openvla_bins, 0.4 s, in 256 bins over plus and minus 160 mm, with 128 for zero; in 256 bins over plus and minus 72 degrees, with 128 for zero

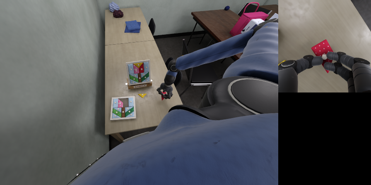R 235 29 1001, 1 53 85, 82 48 -31, 5, tips 0 -16 159, 15 14 160, -15 9 160. Base. Head -30 58. Camera 929, 0 -53 -85

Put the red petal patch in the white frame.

76 134 124 128 156 173 3 128 128 128 128 128 128 128 128 128 128 128 128 128 128
